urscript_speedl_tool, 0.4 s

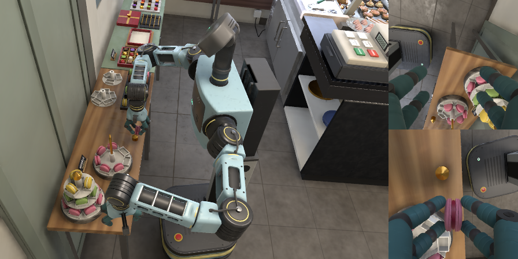R -129 1085 994, 1 100 1, 100 -1 -7, 17, tips 19 -16 131, 19 17 131, -19 16 131, -19 -17 131. L -120 962 509, -6 98 20, -96 0 -28, 63, tips 19 40 131, 19 -40 131, -19 -40 131, -19 40 131. Base. Camera 1203, 8 73 68, 99 -11 0

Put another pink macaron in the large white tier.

speedl(in_tool([-0.219, -0.025, 0.040, 0.01, 0.00, 0.02]), a=5) # right
rq_move(250) # right
set_thumb([0.000, 0.000, 0.000]) # right
set_index([0.000, 0.000, 0.000]) # right
set_middle([0.000, 0.000, 0.000]) # right
set_ring([0.000, 0.000, 0.000]) # right
speedl(in_tool([0.002, 0.000, 0.000, 0.00, 0.00, 0.00]), a=5) # left
rq_move(110) # left
set_thumb([0.000, 0.000, 0.000]) # left
set_index([0.000, 0.000, 0.000]) # left
set_middle([0.000, 0.000, 0.000]) # left
set_ring([0.000, 0.000, 0.000]) # left
set_base([0.000, 0.000, 0.000])
